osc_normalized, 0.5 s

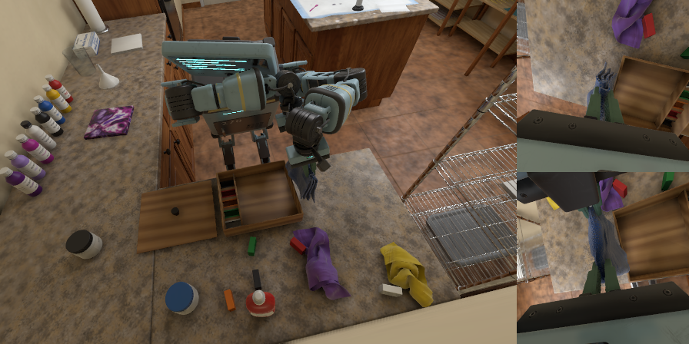R 450 160 1133, 44 16 -88, -2 -98 -18, 9. L 556 158 1127, 3 18 -98, -1 -98 -18, 9. Base. Camera 964 -53 1763, -57 7 -82, 19 98 -5

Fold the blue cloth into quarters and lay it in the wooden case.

[0.000, 0.118, -0.237, -0.008, 0.015, 0.012, 0.89, 0.003, 0.119, -0.240, -0.006, 0.021, -0.003, 0.88, 0.000, 0.000, 0.000]
